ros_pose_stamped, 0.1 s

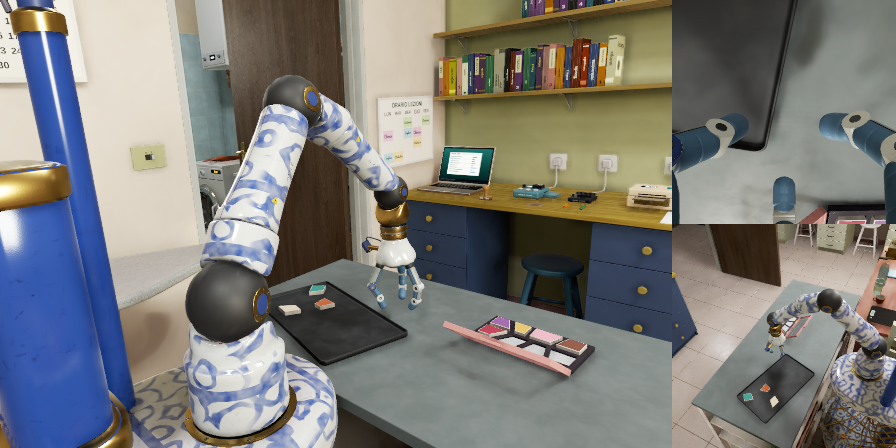R 536 69 68, 1 -5 -100, 83 -56 4, 58, tips 0 -37 147, 32 19 147, -32 18 146. Base. Camera -246 -517 506, 69 68 -25, 69 -72 -6
pose: {position: {x: 0.5355, y: 0.0689, z: 0.0678}, orientation: {x: 0.884, y: 0.467, z: -0.007, w: 0.025}}
gripper: {position: 0.0576}
thumb: {thumb_x: 0.0000, thumb_y: -0.0370, thumb_z: 0.1466}
index: {index_x: 0.0319, index_y: 0.0186, index_z: 0.1466}
middle: {middle_x: -0.0315, middle_y: 0.0185, middle_z: 0.1465}
base: {forward: 0.0000, left: 0.0000, turn_left: 0.000}

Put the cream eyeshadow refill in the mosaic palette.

pose: {position: {x: 0.5151, y: 0.1176, z: 0.0673}, orientation: {x: 0.884, y: 0.467, z: -0.005, w: 0.017}}
thumb: {thumb_x: 0.0000, thumb_y: -0.0371, thumb_z: 0.1466}
index: {index_x: 0.0320, index_y: 0.0187, index_z: 0.1466}
middle: {middle_x: -0.0308, middle_y: 0.0178, middle_z: 0.1464}
base: {forward: 0.0000, left: -0.0001, turn_left: 0.000}
